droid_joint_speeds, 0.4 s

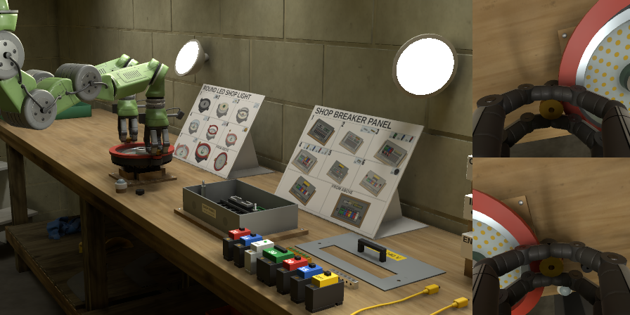R joints -24 35 60 1 40 -118 164, 601 35 99, 0 0 -100, -16 -99 0, 0, tips 17 -6 130, 18 5 130, -18 5 130, -18 -5 130. L joints 7 18 71 15 132 131 -159, 602 267 99, -1 0 -100, -25 -97 0, 0, tips 19 5 130, 18 -4 131, -18 -5 131, -18 5 130. Torso joints 697. Base. Camera -240 -1791 544, 51 83 -22, 85 -53 0

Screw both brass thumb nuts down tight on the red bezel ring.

[0.00, 0.00, 0.00, 0.00, 0.00, -0.01, 0.02, 0.90, 0.001, -0.045, 0.026, 0.000, 0.062, 0.040, 0.000, 0.065, 0.039, 0.000, -0.065, 0.039, 0.01, 0.00, 0.00, 0.00, 0.01, -0.01, -0.01, 0.90, 0.000, 0.037, 0.017, 0.000, -0.052, 0.025, 0.000, -0.055, 0.026, 0.000, 0.055, 0.027, 0.000, 0.000, 0.000, 0.000]
